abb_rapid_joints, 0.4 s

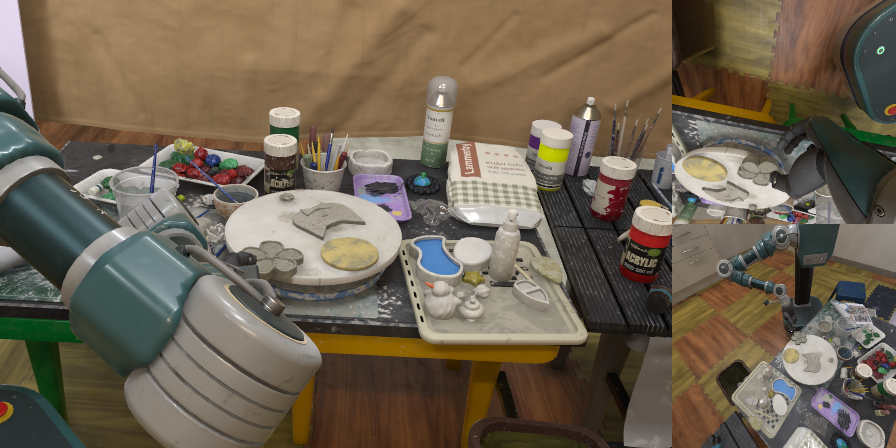R joints 31 72 -72 141 -163 54 66, 404 -144 80, 91 34 -26, -28 2 -96, 33, tips 15 23 124, 24 71 125, 6 71 126, -10 40 66, -21 39 60. Torso joints 328. Camera -65 -764 604, 63 61 -49, 72 -70 5
MoveAbsJ [30.7,71.9,-71.7,140.6,-162.8,54.0,66.3], vmax, fine, tool0;
g_MoveTo 33.4;
Set_thumb [14.8,22.6,124.3];
Set_index [23.6,71.0,125.4];
Set_middle [6.2,70.9,125.6];
Set_ring [-9.8,40.1,66.2];
Set_little [-21.4,39.1,59.9];
Set_torso [328.0];

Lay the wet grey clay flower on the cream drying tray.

MoveAbsJ [-2.8,61.9,-37.6,139.3,-164.6,57.4,44.7], vmax, fine, tool0;
g_MoveTo 33.6;
Set_thumb [15.0,23.1,124.3];
Set_index [23.5,70.9,125.3];
Set_middle [6.1,70.1,125.5];
Set_ring [-9.9,40.1,66.2];
Set_little [-21.2,39.2,60.0];
